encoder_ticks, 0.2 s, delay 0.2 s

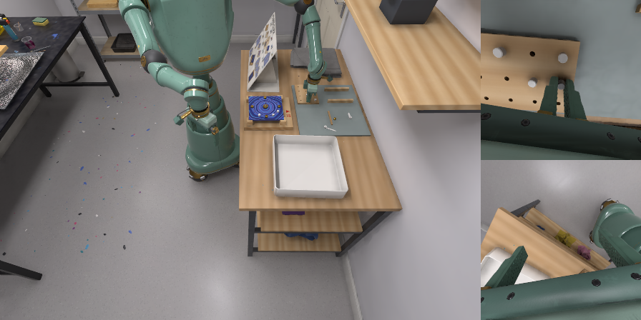R joints 65 3 -32 46 76 -128 -50, 598 -153 1058, 0 0 -100, -89 -45 0, 110. L joints 63 60 -111 67 108 -50 -101, 381 500 834, -2 0 -100, 85 -53 -2, 11. Torso joints 470. Base. Camera 1249 -270 1797, -54 22 -82, 39 92 -2
2790,2078,1682,2566,2908,593,1476,110,2769,2728,787,2810,3272,1476,901,11,470,0,0,2048

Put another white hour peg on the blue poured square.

2790,2078,1682,2566,2907,595,1474,110,2794,2746,778,2848,3257,1460,923,6,470,0,0,2048
